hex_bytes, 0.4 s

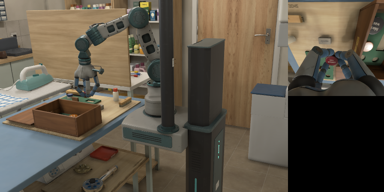R -310 465 1506, -4 99 9, -95 -1 -31, 23, tips 0 -21 158, 9 0 158, 0 21 158, -46 0 159. Base. Camera 584, -1 31 95, 100 4 0

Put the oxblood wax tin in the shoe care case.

901AA06DB8148087E7F34800800800800800800800800800800800800800800800
